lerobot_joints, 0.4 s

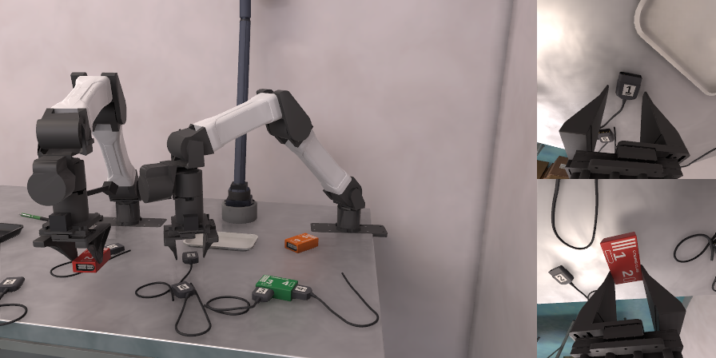R joints 9 35 72 72 90 8, 437 -236 62, 1 1 -100, -1 100 1, 44. L joints 51 46 64 71 91 68, 306 -71 20, 1 1 -100, -29 96 0, 56. Camera 1211 153 411, -97 -6 -24, -6 100 1
{"right_j1.pos": 8.5, "right_j2.pos": 35.1, "right_j3.pos": 71.9, "right_j4.pos": 72.5, "right_j5.pos": 89.6, "right_j6.pos": 8.0, "right_grip.pos": 59, "left_j1.pos": 51.4, "left_j2.pos": 45.6, "left_j3.pos": 63.9, "left_j4.pos": 70.5, "left_j5.pos": 90.8, "left_j6.pos": 68.1, "left_grip.pos": 74}

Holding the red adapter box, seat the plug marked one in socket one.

{"right_j1.pos": 8.5, "right_j2.pos": 35.1, "right_j3.pos": 71.9, "right_j4.pos": 72.5, "right_j5.pos": 89.6, "right_j6.pos": 8.0, "right_grip.pos": 46, "left_j1.pos": 51.4, "left_j2.pos": 45.7, "left_j3.pos": 65.0, "left_j4.pos": 69.0, "left_j5.pos": 90.8, "left_j6.pos": 68.1, "left_grip.pos": 74}
